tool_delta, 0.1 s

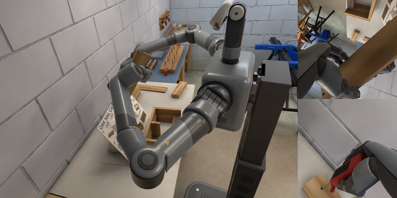R -211 649 1268, -8 100 -1, -100 -8 -1, 35, tips 17 20 124, 26 71 125, 6 72 125, -14 65 122. L -96 414 855, -35 1 94, -72 -64 -26, 69, tips 17 -6 124, 28 -92 125, 6 -91 125, -16 -89 121. Base. Camera 892, -5 57 82, 100 8 0

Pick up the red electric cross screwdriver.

R491470485500501491485t508551475i497468487m500480493r500498499 L499500499500500500485t501463494i498525499m500513498r499506500 B500500500
